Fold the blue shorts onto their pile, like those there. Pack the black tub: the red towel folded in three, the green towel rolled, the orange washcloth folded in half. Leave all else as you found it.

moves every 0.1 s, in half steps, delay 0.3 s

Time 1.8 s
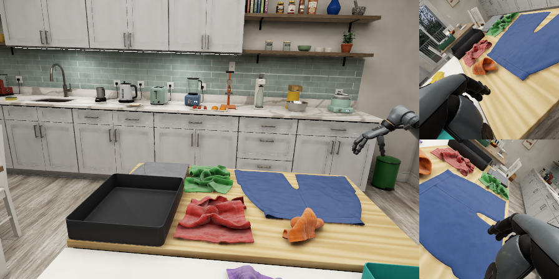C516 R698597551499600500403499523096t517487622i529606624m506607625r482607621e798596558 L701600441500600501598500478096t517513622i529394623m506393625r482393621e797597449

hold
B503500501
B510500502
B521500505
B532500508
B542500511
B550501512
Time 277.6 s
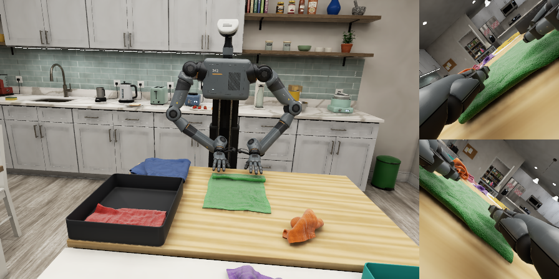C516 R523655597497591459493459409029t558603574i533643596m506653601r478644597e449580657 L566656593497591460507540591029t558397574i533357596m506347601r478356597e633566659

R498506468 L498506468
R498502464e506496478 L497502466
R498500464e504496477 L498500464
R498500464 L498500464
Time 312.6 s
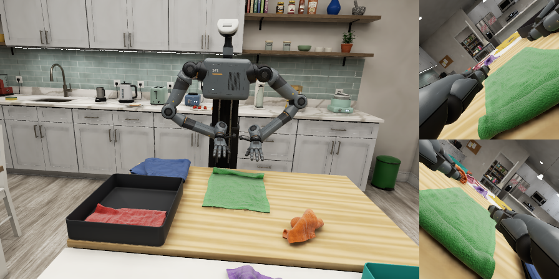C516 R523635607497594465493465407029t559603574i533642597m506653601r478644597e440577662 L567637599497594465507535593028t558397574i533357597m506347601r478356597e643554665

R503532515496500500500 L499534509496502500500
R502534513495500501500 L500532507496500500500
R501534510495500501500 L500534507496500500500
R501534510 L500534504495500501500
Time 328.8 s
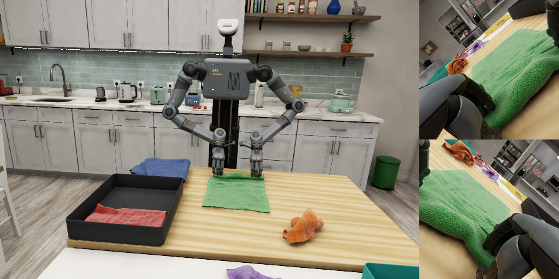C516 R521646588499599483492483402029t517524624i526569625m506569624r485569621e443577655 L566647587499598483508517598028t517475624i526431625m506431624r485431621e637561659

Rm500500501 L498504499
R500504500t500502500i500499500r500496500 L500504500t500497499i500501500r500505500
Rt500507499i500496499m500499500r500495500 L500504500t501493499i500503500m500501500r501506500
R499502497t500501500i500499500r500497500 L499502497t500499500i500501500r500503500
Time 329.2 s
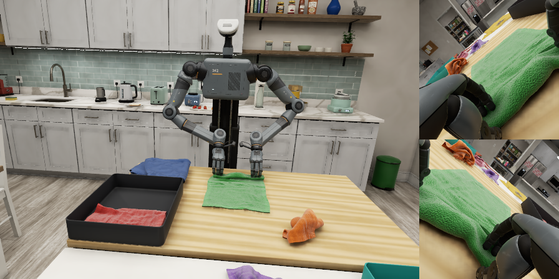C516 R521646588499599483492483402028t517524624i526569625m506569624r485569621e443577655 L566648587499598483508517598028t517475624i526431625m506431624r485431621e637562659

R499504497t500505499i500496499m500498499r500497500 L499502497t500494499i500503499m500502500r500502500
Rt500500501i500499500m500499500r500501500 Lt501488497i499507498m500504499r500502500
Rt500503500i500499500r500498500 L500504500t501483495i499509498m500505499
R500504500t501509498i500495499m500498500 L500504500r500502500
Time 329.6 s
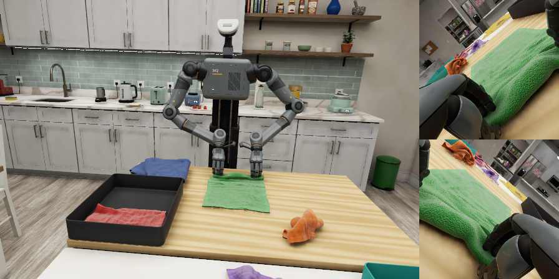C516 R521647588499598483492483402023t517528623i525567624m506568624r486565621e443577655 L566648587499598483508518598022t517471623i525433624m506432624r486435621e637562659

Rt500501500i500500501m500501501r500500501 Lt500495498r500502500
Rt500496501i500499501m500499501r500502500 L501506498t500501501i500502500r500503500
R500504500m500499501 Lt500504502i500501500m500501500
R500506500m500498501 Lt499504502i500499501
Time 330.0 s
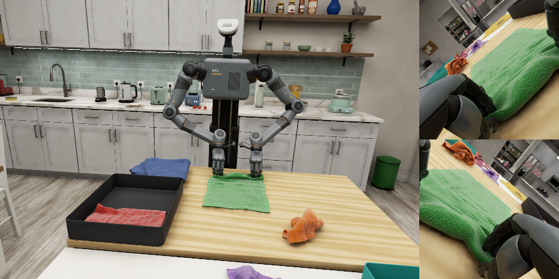C516 R521647588499598482492482402016t517534623i525565624m506567624r486563621e444577655 L566648587499598482508518598006t518459620i525439623m506435624r486437621e637562659

Rt500499500 Lt499503501r500502500
Rt500501499i500498499m500496500r500499500 Lt499502501r500501500
R498504499t500502500 Lt500503501i500498501m500500501r500499500
Rt500502499i500498499m500498499r500495500 L501504498t500503501
R498506499t500507498i500495499m500498499r501494500 Lt500497499i500501500r500502500
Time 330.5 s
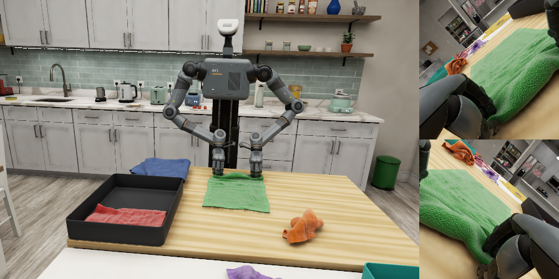C516 R521647588499598482492482402020t517529624i525565625m506565625r486565621e444577655 L566648586499598482508518598012t517465623i525439624m506436624r486440621e636562659

Rt500502500i500501500r500497500 Lt500492498i500504499m500501500
R500506500t500507498i500497499m500497499r500497500 Lt500491498
Rt501512497i500494498m500496499 Lt500494499
Rt502515495i499492498m500495499 Lt500497500i500502500r500502499
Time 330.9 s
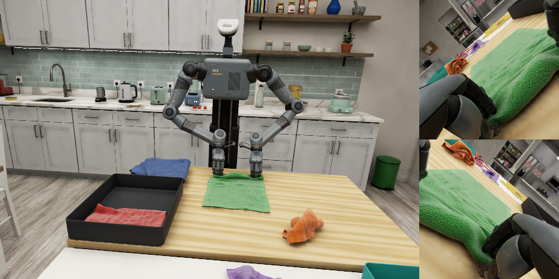C516 R521647587499598482492482402014t517533622i525562624m506563624r486560621e444577655 L566648586499598482508518598012t517466623i525439624m506436624r486440621e636562659

Rm500495499 L501506498t500493498i500505499m500502500
Ri500494499m500495499r500499500 Lt501491497i500506498m500503499
R498506499t501508497 L501504498t501486495i499509497m500505499r500502500
Rm500494498r500499500 Lt501486495
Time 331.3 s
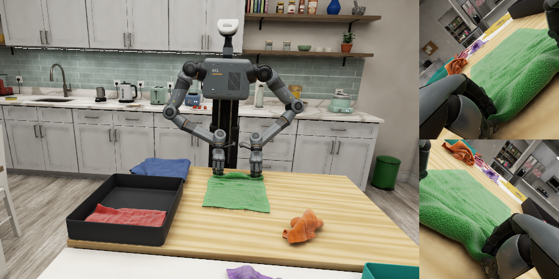C516 R521647587499598482492482402004t518541621i525559623m506562624r486558621e444577655 L566648586499598482508518598008t517462623i525440624m506437624r486441621e636562659

R498506499t501509497i499493498r500498500 L502506497
Li499509497
R498506499 Lt501488495m500504498r500501500
Rt501510497m500494499 L503504499r500501500
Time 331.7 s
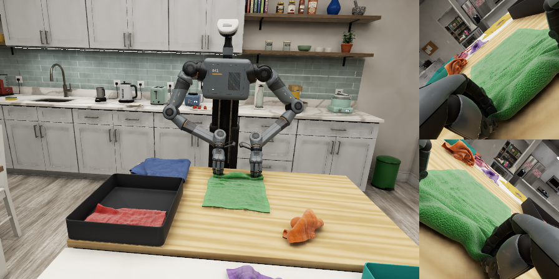C516 R521647587499598482492482402003t518541621i525559624m506561624r487557621e444577655 L566648586499598482508518598004t518459622i525441624m506438624r487443621e636562659

R497506498
Ri499493497r500499500 Lm500504499
Rt501511496i499492497m500494498 L501506498
R498506499r500499500
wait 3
L503506499
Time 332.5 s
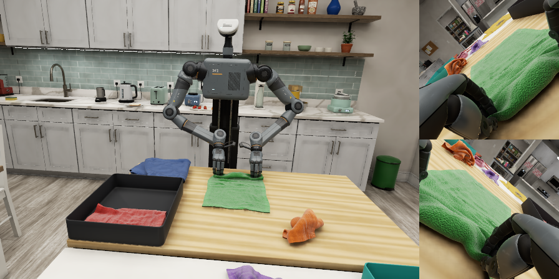C516 R521647587499598482492482402001t518541621i525558624m506559624r487555621e444577655 L566648586498598482508518598003t518459622i525442624m506439624r487444621e636562658

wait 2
R496502502 L503504499
R496500507 L503500502
R496500511 L502498504503498499500
R495496516 L500496507
R496494519r500499500 L499494509
R496496519 L501494510
R497496517502498501500 L502496508501500498500
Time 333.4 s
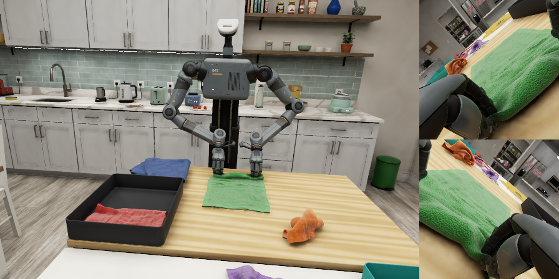C516 R520646589499598483492483402001t518541621i525559624m506558624r487555621e443577656 L566647586499599483507517598003t518459622i525442624m506439624r487444621e637562659

R497496517 L500496507503500499500
R497496517502500501500 L499496509
R497496517503500499500 L499496509503500499500
R499498518503500499500 L499498509503500499500
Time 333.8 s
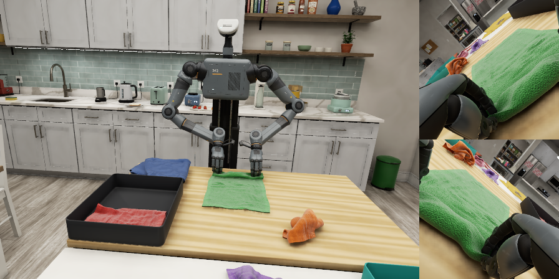C516 R520645592499599484493483402000t518541621i525559624m506558624r487554621e441577658 L566646588499599484507516598002t517459622i525442624m506440624r487444621e638561660

R498500515503500499500 L499498506
R498500511t501511496 L499500506503500499500
R499500506502500501500
R500500504
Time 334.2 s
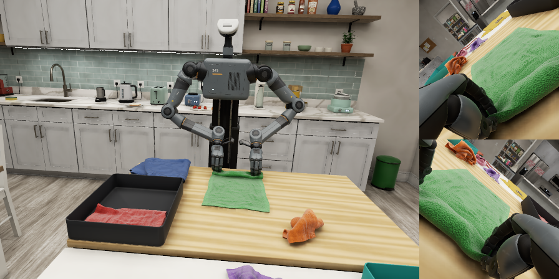C516 R519644596499599485493485401000t518541621i525558624m506558624r487554621e440577660 L566646590499599486507514599002t517459622i525442624m506440624r487444621e638561660

Ri499491497
hold
hold
R499494497505500499500m500495498 L498494499504500500500
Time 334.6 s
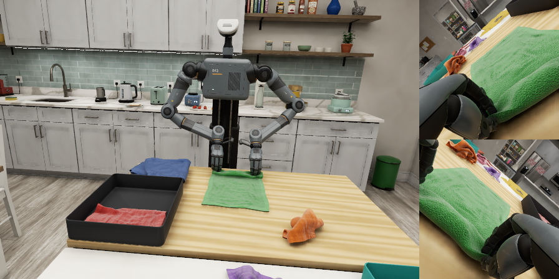C516 R519644597499599486493486401000t518542622i525559624m506558624r487554621e440577661 L566646590500599487507513599002t517459622i525442624m506440624r487444621e638561660

R500488496510500499500 L499488497509500501500
R499482490514502499500e496494484 L500482493513500501500
R500480488517502498500 L497480489516500500500t501488496
R499482486517500498500 L496482486517500498500
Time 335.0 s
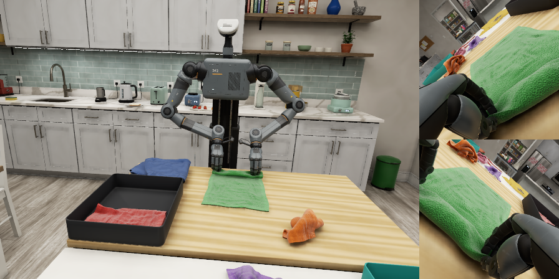C516 R519643597499599490493490401000t518541622i525558624m506557624r487554621e439576660 L566644590499599490507510599002t517459622i525442624m506440624r487444621e639560659

R499486486517500498500 L498486487517500498500r500501500
R498488483517500498500t501512495 L499488486517500498500t502487495i499510497m500503499
R499490481519500499500 L498490483519500499500r500501500
R499492478519500499500 L498492480520500498500
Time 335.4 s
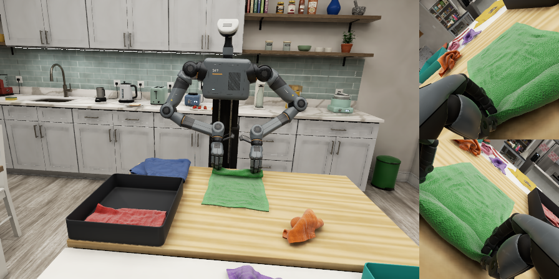C516 R519639595500600502492502400000t518541622i525558624m506557624r487554621e439575656 L565641588500600502507498600001t517459622i525441624m506440624r487444621e640558654

R497492477517500498500 L499492478518500497500m500503499r500501500e497492457
R496494479515500497500 L496494479515500497500
R498496480514500499500 L497496482514500499500
R497496485512500500500r500499500 L499496486512500500500
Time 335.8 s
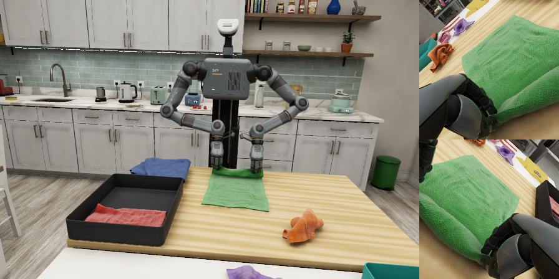C516 R518638591501599516492516402000t518541622i525558624m506557624r487554621e440575652 L565639585501599516507484598001t517459622i525442624m506441624r487445621e639556646

R499498490507500500500 L500496488507500500500
hold
R501500498 Li499510497
hold
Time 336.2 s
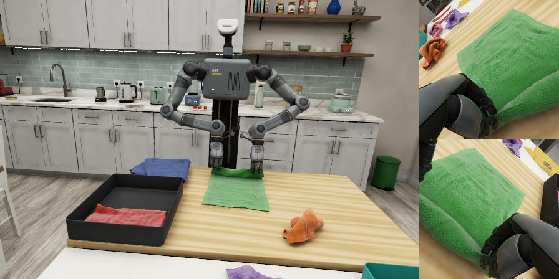C516 R518637588502597524492524403000t518541622i524558624m506557624r487553621e441574648 L564638582501597524507476597001t517459622i524442624m506441623r487446621e638556641

hold
Lm500503499r500501500
Lt502486494
Li499510496
R499500495504500500500 L500500496504500500500
R497500489509500501500 L499502490508500498500
R497502482512500500500 L498502483513500498500
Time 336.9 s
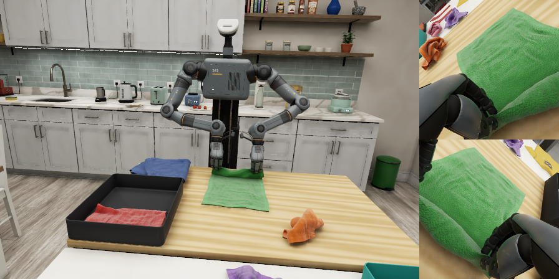C516 R518637588502597524492524403000t518541622i524558624m506557624r487553621e442575648 L564638581501597524507476597001t517459622i524442625m506442624r487446621e638556641

R496504479515498497500 L499504478516500500500
R498504476517498498500 L498504476517500498500
R499504478517500498500e512492468 L499504478517500498500
R499504478517500498500 L498504480517500498500
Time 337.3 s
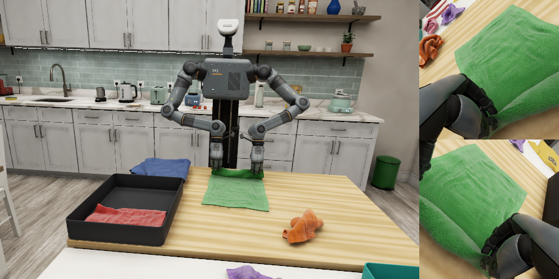C516 R518637585502595531493531405000t518541622i524558624m506557624r487553621e443574645 L564639579502595531507469595000t517459622i524442624m506442623r487446621e636556636

R499506478517500498500 L498504480517500498500
R499508478516500500500 L498508480517500498500
R498510480516500500500 L499510481517500498500
R498510483515500497500 L500510484515500497500e480496470
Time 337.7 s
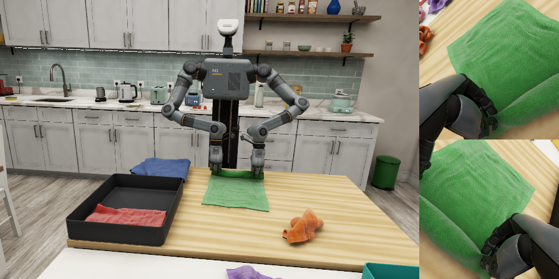C516 R517638581503590543494543410000t518541622i524558624m506557624r487553621e446572638 L564640575503590543507457590000t517459622i524443624m506442623r487446621e632556629

R499510486513500498500 L498510487513500498500
R499508490510500499500 L499508490510500499500
R500506493507500500500 L499506495507500500500
R499502495504500500500 L500502496
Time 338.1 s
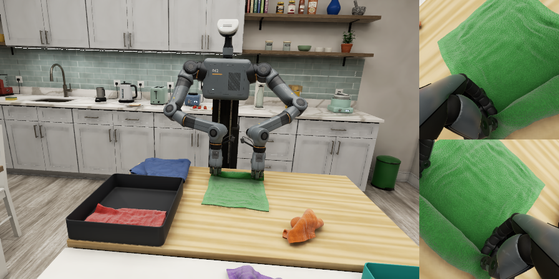C516 R517640577504584553494553416000t518541622i524558624m506557624r487553621e450571634 L564642572504584553506446584000t517459622i524443624m506442623r487446621e628556623

hold
R500500500 L500500500500500500500
hold
Lt502486495i499509497
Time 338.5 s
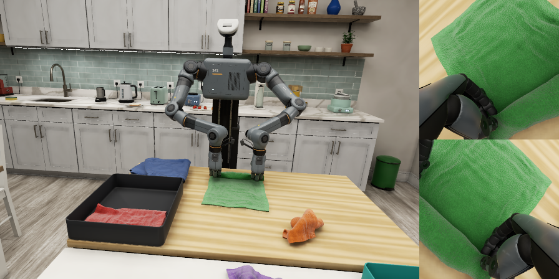C516 R517641576504582558494558419000t518541622i524557624m506557624r487553621e452571632 L563643571505582557506443582000t517459622i524443624m506442623r487446621e626556621

R500500500497500501500t501511496i499493498 L501500498t501488496i499508497m500501499
R499500497496500500500t501510496 L499500497497500501500t501489497i499507498
R500502496493500500500t501507497i500495498m500498499r500502500 L500502496492500502500t501492497i500506498m500501500r500499500
R500502496490500501500t500501500i500499500m500501500r500504500 L500502496490500501500t500499499i500502499m500500501r500496500
R500500496487500502500t499491502i501506501m500507501r499509500 L499502495488500500500t500510501i500495500m500495501r499492500
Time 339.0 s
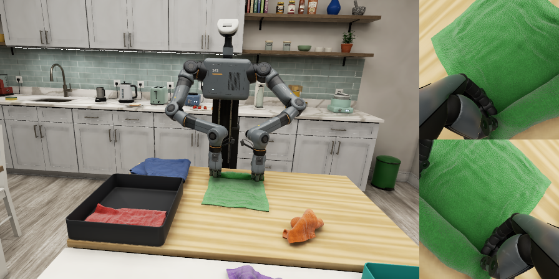C516 R517641576504583556494556418000t517541622i524557624m506556624r487553621e451571632 L563643570504582557506443582001t517459623i524442624m506442623r487446621e626557621

R499500495486500501500t499493502i500503501m500504501r499506500 L499502495486500501500t500506501i500498500m500499501r500495500
R498500492484500500500t500488501i501508500m500508500r499509500 L501502494485500503500t500512501i501493500m500494500r499492500
R500500493484500500500t500497500i500501500m500501500r500502500 L501500494483500502500t500504500i500498500m500499500r500498500
R501498494483500502500t500494500i500505500m500505500r499506500 L499498495483500502500t500507500i501494500m500494500r499493500
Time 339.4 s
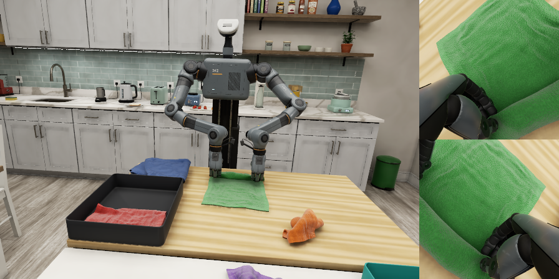C516 R517642574503587549494549413010t517535623i525561625m506561624r486560621e450571634 L563643569504587549507451587010t517465623i525439624m506439625r486440621e627557623

R500498496480500502500t500499500i500501500m500501500r500502500 L498498496481500501500t500501500i500499500m500499500r500498500
R499498495481500501500t500493500i501507500m500506500r499507500 L499496495481500501500t500506500i501494500m500493500r499493500
R499496495483500502500t500499500i500501500m500501500r500501500 L500496496483500502500t500501500i500499500m500498500r500499500
R499498497486500501500t500494500i501506500m500506500r500505500 L499496495485500503500t500507500i501494500m500494500r499494500
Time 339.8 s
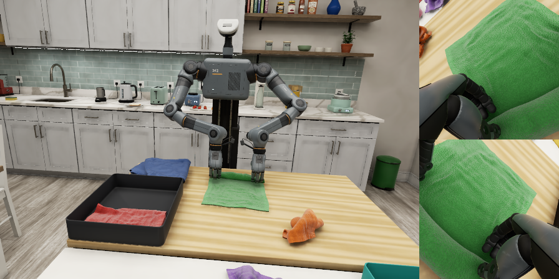C516 R517642572502593537493537407021t517528624i525565625m506566624r486566621e448572636 L563643567503593537507462592021t517472623i525434624m506435625r486434621e629558627

R501498498488500500500t500494500i501506500m500506500r500506500 L499498497487500502500t500506500i501494500m500494500r499494500
Lm500495500
hold
hold
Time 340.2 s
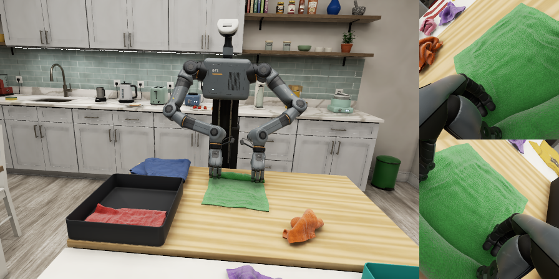C516 R517641571502596526493526404032t517523624i526571625m506571624r485571621e447573639 L563643566502596527507473596033t517478624i526429624m506428625r485428621e631558630

hold
R500492500496500500500t500499500i500501500m500501500r500501500 L500492500496500500500t500502500i500499500m500499500r500499500
R500482500491500499500t500497500i500502500m500502500r500502500 L500480500491500499500t500503500i500498500m500497500r500498500
R500476504487500502500i500502500m500503500 L500474504488500500500i500497500r500498500
R500474507486500501500r500502500e484496507 L499472506486500501500t500502500r500498500
